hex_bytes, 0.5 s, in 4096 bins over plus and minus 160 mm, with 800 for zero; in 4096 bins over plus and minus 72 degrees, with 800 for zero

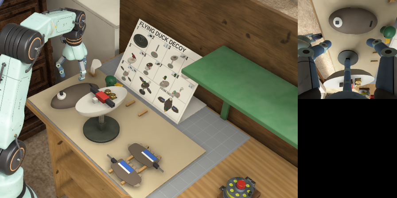R -233 1078 1354, -1 100 -3, 99 1 15, 81, tips 0 -53 147, 52 30 148, -28 16 147. Base. Camera 1268, 4 66 75, 100 -6 0

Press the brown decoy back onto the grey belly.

7F97FE7FC8008008008E18008138078097FD8068587CC807800800800
